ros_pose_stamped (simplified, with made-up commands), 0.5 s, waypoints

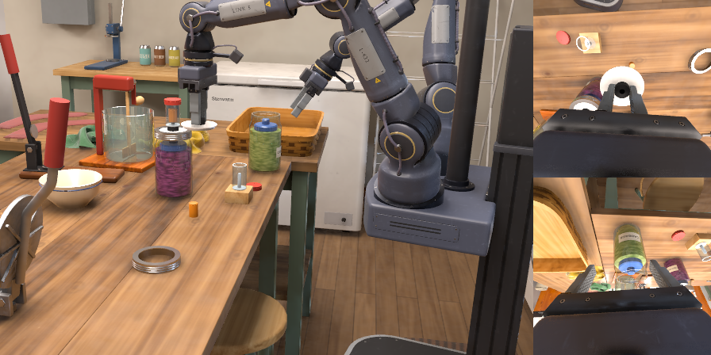R 451 -139 180, 52 22 -83, -38 93 0, 98. L 522 307 226, 0 0 -100, -11 99 0, 26. Base. Camera -172 1571 530, 37 -88 -29, -92 -39 3
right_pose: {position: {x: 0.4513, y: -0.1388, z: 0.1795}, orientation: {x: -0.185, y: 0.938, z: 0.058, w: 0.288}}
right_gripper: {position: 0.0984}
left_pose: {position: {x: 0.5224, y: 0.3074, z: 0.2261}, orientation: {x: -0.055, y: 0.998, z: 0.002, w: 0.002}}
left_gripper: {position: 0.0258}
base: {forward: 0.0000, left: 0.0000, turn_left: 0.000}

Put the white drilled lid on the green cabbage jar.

right_pose: {position: {x: 0.4529, y: -0.1349, z: 0.0835}, orientation: {x: -0.239, y: 0.817, z: 0.148, w: 0.503}}
right_gripper: {position: 0.1098}
left_pose: {position: {x: 0.5227, y: 0.1217, z: 0.2460}, orientation: {x: 0.060, y: 0.998, z: -0.001, w: -0.002}}
left_gripper: {position: 0.0210}
base: {forward: -0.0001, left: 0.0000, turn_left: 0.000}
